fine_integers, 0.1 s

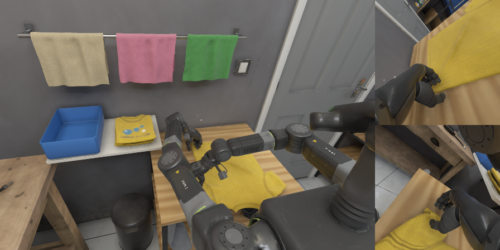R 407 181 27, 0 -2 -100, 10 99 -2, 36, tips 15 21 124, 21 72 125, 4 72 125, -12 73 122, -27 75 109. L 658 104 19, 0 -2 -100, -17 98 -2, 30, tips 16 -24 125, 21 -69 125, 4 -70 126, -13 -70 122, -27 -72 109. Base. Camera -87 374 731, 78 -24 -58, -25 -97 6
40707,18065,2693,-1638,-31335,286,3607,1504,2118,12427,2064,7233,12489,404,7217,12517,-1228,7311,12206,-2732,7495,10942,65773,10413,1939,-2734,31277,-307,3048,1559,-2381,12455,2072,-6889,12511,388,-6969,12551,-1265,-6997,12177,-2745,-7182,10902,0,0,0

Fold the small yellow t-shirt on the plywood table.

40510,18068,2177,-1629,-31333,284,3636,1545,2088,12440,2062,7250,12492,406,7247,12510,-1225,7315,12203,-2731,7540,10940,65760,10458,1785,-2736,31299,-440,3057,1598,-2381,12461,2070,-6904,12514,389,-7003,12504,-1269,-6904,12182,-2734,-7143,10952,2,-1,1
